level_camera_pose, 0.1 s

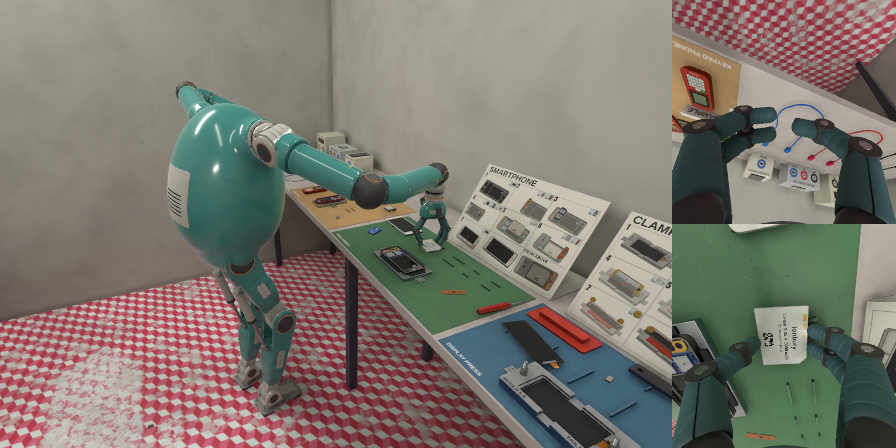R 307 598 1154, 0 100 1, 96 0 28, 51, tips 0 -35 145, 12 33 147, -12 33 147. L -305 510 1838, 34 92 17, -68 12 73, 14, tips 0 16 129, 12 -15 131, -12 -15 131. Base. Camera 626, -1 42 91, 100 2 0
R577649539500600501596500528051t500500500i500500500m500500500 L424628709534592517432512573014t500500500i500500500m500500500 B500500500

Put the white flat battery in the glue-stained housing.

R577650539500600501596500528051 Li500501500m500501500
